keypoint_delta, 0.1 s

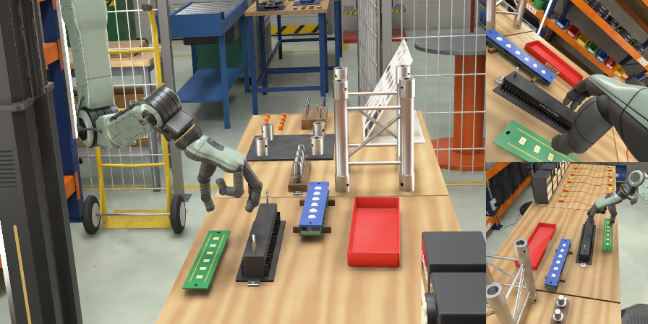R -65 613 1667, 3 100 0, 99 -3 -15, 69, tips 20 12 149, 31 100 150, 8 101 150, -13 48 80. Camera 736, -2 30 95, 100 6 0

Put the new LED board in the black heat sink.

R467507468499498499499500498t500501500i500501500m500500500r500500499
